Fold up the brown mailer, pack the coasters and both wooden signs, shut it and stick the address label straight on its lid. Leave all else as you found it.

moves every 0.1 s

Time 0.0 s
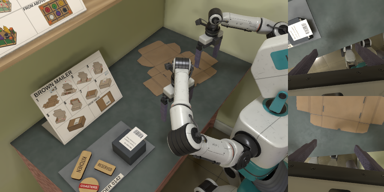C547 R583731527500600500579500562128e656676513 L536728437500600500579500562128e532669363

hold
R500497500 L500497500
R500490500e500491500 L500490500e500491500
R500482500e500482500 L500482500e500482500
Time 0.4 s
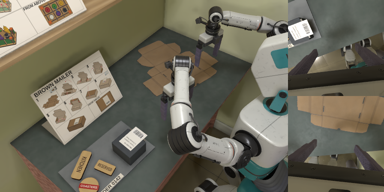C547 R583727527500600500579500562128e656674513 L536724438500600500579500562128e533667363

R500478500e500478500 L500478500e500478500
R500478500e500479500 L500478500e500479500
R500481500e500480500 L500481500e500480500
R500489500e501485501 L500489500e499485500
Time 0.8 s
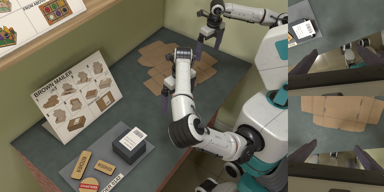C547 R583718527500600500579500562128e656665513 L536716437500600500579500562128e533658363

hold
hold
R500500500
hold
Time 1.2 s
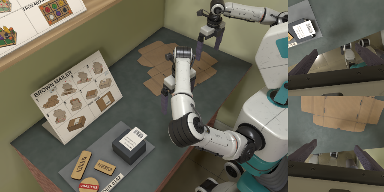C547 R583718527500600500579500562128e656663513 L536716438500600500579500562128e532656363

hold
L500499500 B500500497
B500500488
B500500474
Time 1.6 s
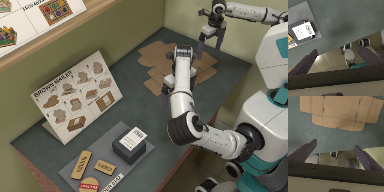C547 R586718528500600500580500560128e657663513 L537715440500600500580500560128e532656364

R501500501 L501500501 B500500459
B500500447
R501500501 B500500439
R501500500 L500500501 B500500433
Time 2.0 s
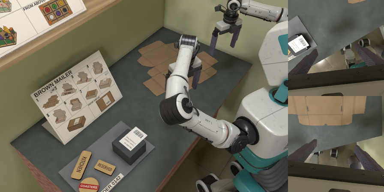C547 R607718537500600500589500545128e673663509 L544715458500600500589500545128e526656382

B500500429
R501500500 B500500429
B500500432
B500500439
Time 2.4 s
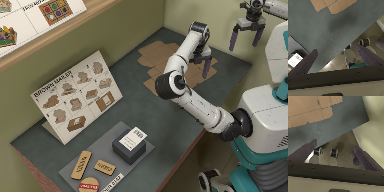C547 R632718541500600500596500528128e695663500 L555715476500600500596500528128e524656408

B500500449
R499500500 B500500460
L499500499 B500500473
R499500500 B500500488
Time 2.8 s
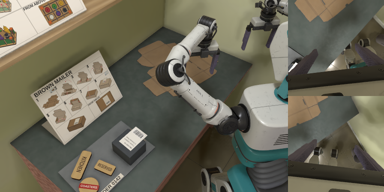C547 R650718541500600500599500515128e706663493 L564715486500600500599500515128e524656423

R498500500 L499500499 B501500504
B504500520
B508500535
R499500500 L499500500 B511500548
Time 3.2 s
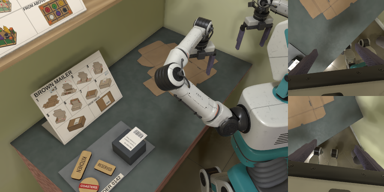C547 R639718543500600500598500522128e701663498 L558715482500600500598500522128e523656418

B514501558
R498500500 L499500499 B515501565
R498500500 B516501569
B516501569
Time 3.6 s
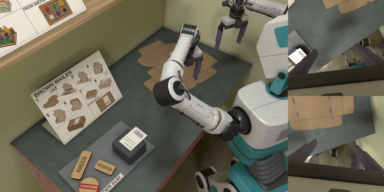C547 R610718546500600500591500541128e680663513 L543715470500600500591500541128e522656401

B515501566
B513501559
B511501549
B508500537
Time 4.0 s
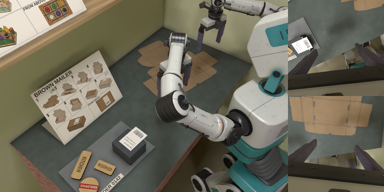C547 R585718544501600500583500556128e659663524 L533715458500600500583500556128e524656385

R501500501 B505500522
R502500501 L501500501
R502500501
hold
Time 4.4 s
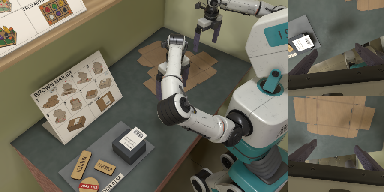C547 R583718544500600500581500558128e654663526 L532715456500600500581500558128e525656382

hold
hold
hold
hold
L498499499502499499500
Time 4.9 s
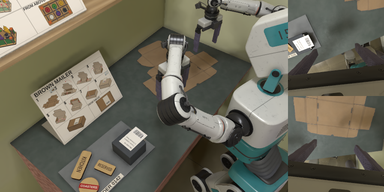C547 R583718544500600500581500558128e655663526 L531715456500600500581500558128e525656382

L495497498503498499500
L493496498505497498500e500504488
L492496498506497497500e500506484
L491495496507496497500e499510481
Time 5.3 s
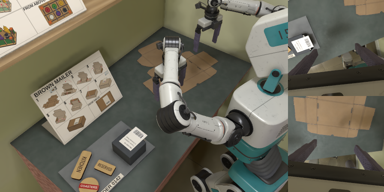C547 R583718544500600500581500558128e655663526 L528714455504600508578492561128e524659376

L490495496509496496500e498513478
L489494496511496495500e498516476
L488494497512496494500e497520475
L489494498513496493500e496524476
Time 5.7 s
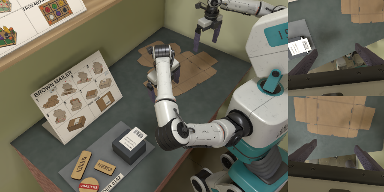C547 R583718544500600500581500558128e655663526 L523711454511596526573475563128e523666366

L489495499514496493500e496528476
L491495501515497492500e495532478
L493495503516498491500e494535481
L495495506517499491500e493539484
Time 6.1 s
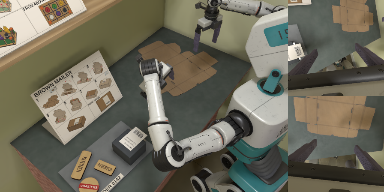C547 R583718544500600500581500558128e655663526 L520709454522585549566450557128e521680356

L498495510517501491500e491542490
L501495515518503490500e490542497
L505493519518505490500e488544504
L511490523518507490500e487545511
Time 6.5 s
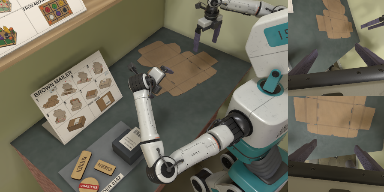C547 R583718544500600500581500558128e655663526 L521706462536564568559428536128e516700354

Re500500500 L517487527518509491500e486543520
L523484530518511491500e485540527
L531480534518513492500e484536536
L532487533512513494500e486528539
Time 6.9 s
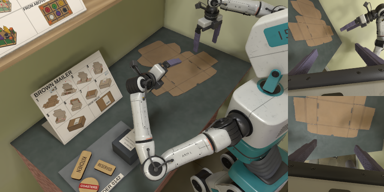C547 R582718544500600500581500558128e654663526 L532699475555540573553415506128e510717366

L523506528501510496500e488515539
L514526524491506498500e491507533
L511536522486504501500e492501533
L511537520484504503500e493497533
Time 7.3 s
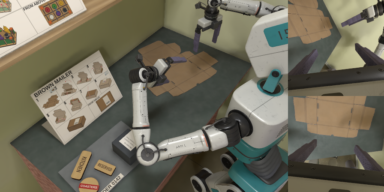C547 R583718544500600500581500558128e654663526 L539710486563548561552416512128e505721382

L512536518483504505500e494492534
L512535516484504507500e495487533
L510534514484503509500e497486532
L507532511484502511500e499485532
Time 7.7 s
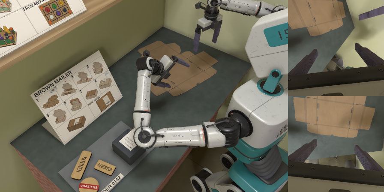C547 R582718544500600500581500558128e654664526 L544725493560568542562428529128e503717397

L504530509484502513500e500481530
L500528506485501514500e501479527
Re500500499 L496524504486500515500e502478523
L492520503488499515500e504476522
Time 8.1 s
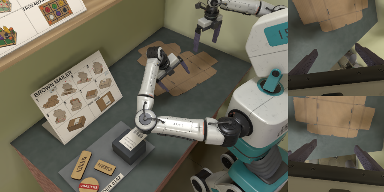C547 R583718544500600500581500558128e655663526 L543737495543587524576451542128e503708409

L488517501489498515500e505477520
L486514500490498515500e505479516
L485510499491497515500e506478516
L484508498492497514500e506481513
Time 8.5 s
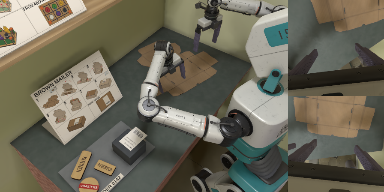C547 R583718544500600500581500558128e654663526 L537743495522597510582476551128e505698417

L484505498493497513500e506483511
L485503498494497511500e506484509
L486501498495497510500e505486506
L488500498496498508500e504490505
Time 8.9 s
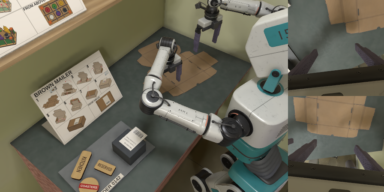C547 R583718544500600500581500558128e654663526 L531744494507600503583493556128e508691421

L491500499498499506500e503492504
L494500499499499504500
L497500499499499502500
hold
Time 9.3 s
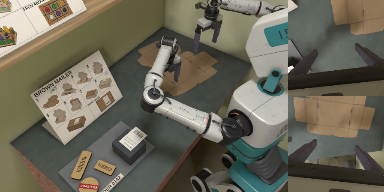C547 R583718544500600500581500558128e655663526 L528744494500600500582500557128e509689422

hold
R501513517502500502484 L495506515502500502484
R502526534505501503468 L489513529505500503468
R503532542506501504500 L488517535506500504500
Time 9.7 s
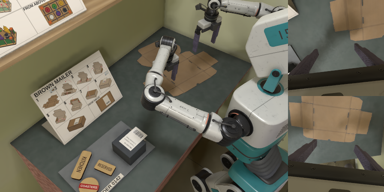C547 R583726554497600505582500557116e656666529 L525748502497600504582500558112e510690426

R503530541506501504460 L487516533506499504460
R503529540506501504475 L488515533506499504479
R502530540506501504477 L487516534506500504481
R502530540506501504500 L487516534506500505500
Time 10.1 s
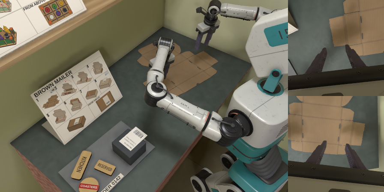C547 R584739571491599513583500556064e660673534 L519755517491599512581500558064e513694434

R503529540506501504484 L488515533506499505485
R503529540506501504500 L488515533506499504500
R503530540506501504485 L487515533506500504484
R502530540506501504500 L487515533507500504500
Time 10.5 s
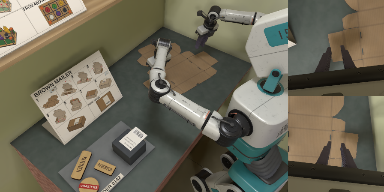C547 R585752589486597521583500555033e661681539 L514761531485597520581500559032e517698442

R502529540506501504484e498518505 L488515534507499504484
R503529540507501504500 L488515534506499505500
R503529539507501504484 L487514534506500505484
R503529540506501504500 L487515533506500504500
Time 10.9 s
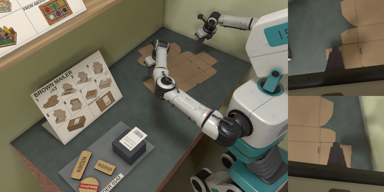C547 R587765607481593530584500554000e659691541 L508768546479593528580500560000e523703451

R502527537506501504500 L488514531506499504500
R501517523 L493508519504500503500
L498502507
hold
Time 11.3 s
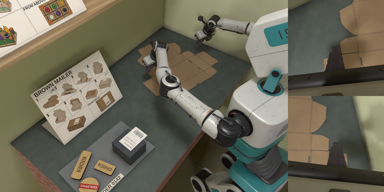C547 R587771615478592534584500553000e656698542 L505771553476591532580500560000e529706456

hold
hold
hold
R498511498 L500511500
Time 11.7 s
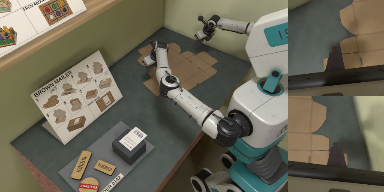C547 R587771615478591534585500553000e657698542 L505771553476591533580500560000e529706456

R496522496500501500500 L500522501
R496524497 L500523501
R498516498 L500516500
R499512499 L500511500
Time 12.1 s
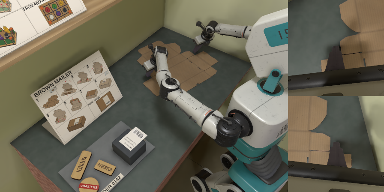C547 R586780613479591534585500553000e655702542 L505780553476591533580500560000e529711457

R500509499 L500510500
R500506500 L500506500
hold
hold
R500503497 L503502499
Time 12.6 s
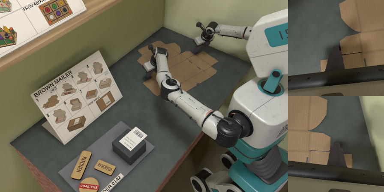C547 R586781613478591535585500553000e655703542 L506781553475591533580500560000e530712457

R500501493 L506500497
R500500486498499499500 L510499492499500499500
R500500481496498498500 L511499486497499498500
R501501478495497497500 L506500477495498496500
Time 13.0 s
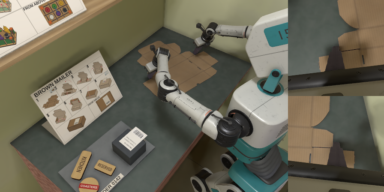C547 R586781609480592533584500554000e657701542 L509781550476592531580501561000e527710454

R500501475493496496500 L505501471493498494500
R499502473491495494500 L504502467492498493500
R498503473491495494500 L505501468492498493500
R499503472491496494500 L505502467492497494500
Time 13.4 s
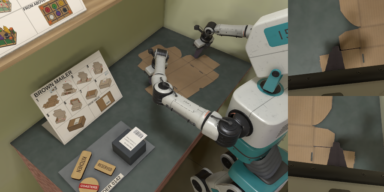C547 R586781599484596523581500558000e656699542 L511781538483596522578500563000e521709448

R500503472491495494500e495501497 L505501468492497494500e490494487
R499503473492495493500e488498495 L504501468492498493500
R499503473492495493500 L504501468492498493500
R498504472492495493500 L505502467492497493500
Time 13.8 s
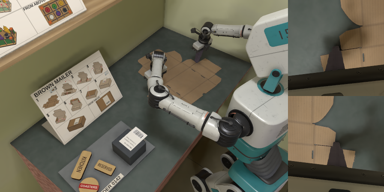C547 R585781586493599509576499565000e652699540 L513782522493599509575500566000e516707441

R499504474492496494500 L505501469492497494500
R503504477494497496500 L507501475494498496500
R507504481497499498500 L508501481497499497500
R510503484498500499500 L510500485
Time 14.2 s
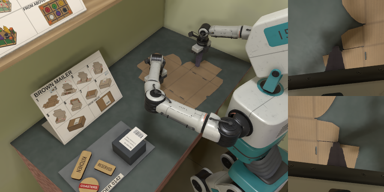C547 R586781576499600501573500568000e651698540 L516782511499600501573500568000e512707435

R511503487 L510500488
R508503493 L507500494
hold
hold
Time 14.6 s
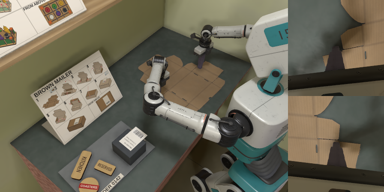C547 R589781573499600500573500568000e655696541 L519782507500600501573500568000e511707433

hold
hold
hold
R499497506500499499500 L498500503500498500500
R497493514500498499500 L496499506500496500500
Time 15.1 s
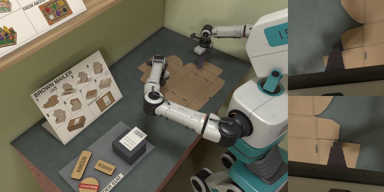C547 R589781573500600500573500569000e654696541 L519782508500600500572500569000e511707433

R493493523500496500500 L496499507500496500500
R491498526500495500500 L497500506500496500500
R493506519 L500502505
R497511509501499500500 L503502504
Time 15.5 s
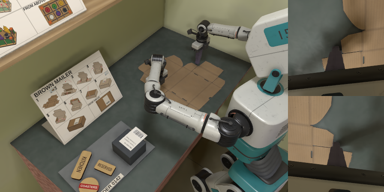C547 R586781582501600499569500573000e644702537 L518782510500600500568500573000e512707436

R500507501501499501500 L506501502
R502502495 L507501499
R504501490500501500500 L505501496500501500500
R506501486500502499500 L503501494500502500500
